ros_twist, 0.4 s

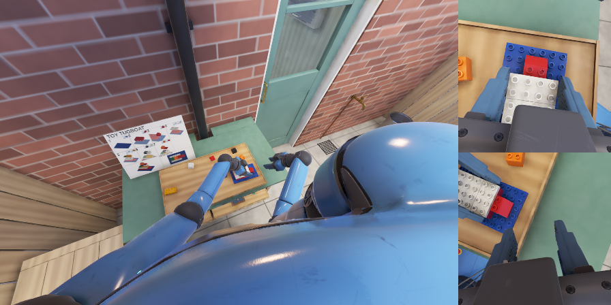R 407 -394 125, 50 28 -82, 50 -86 1, 50. L 439 -277 67, -3 -61 -79, -100 5 0, 63. Base. Camera 91 -22 898, 51 -20 -84, -37 -93 0

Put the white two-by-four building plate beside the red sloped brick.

right_twist: {linear: {x: 0.000, y: 0.000, z: 0.000}, angular: {x: 0.00, y: 0.00, z: 0.00}}
right_gripper: {position: 0.050}
left_twist: {linear: {x: 0.001, y: 0.001, z: 0.007}, angular: {x: 0.00, y: 0.00, z: 0.00}}
left_gripper: {position: 0.053}
cmd_vel: {linear: {x: 0.000, y: 0.000}, angular: {z: 0.000}}
